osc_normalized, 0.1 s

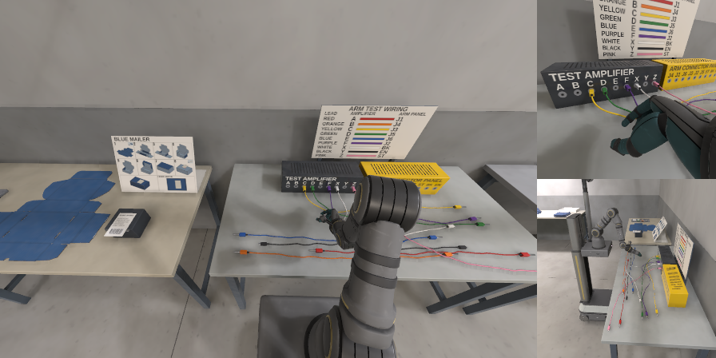R 495 -53 77, 44 51 -74, 76 -65 1, 14, tips 12 20 105, 13 58 105, 6 36 62. Base. Camera 21 161 761, 71 2 -70, 3 -100 0

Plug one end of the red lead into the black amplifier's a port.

[-0.073, -0.023, -0.014, 0.006, -0.007, 0.110, 0.64, 0.000, 0.000, 0.000, 0.000, 0.000, 0.000, 0.000, 0.000, 0.000, 0.000, 0.000, 0.000]
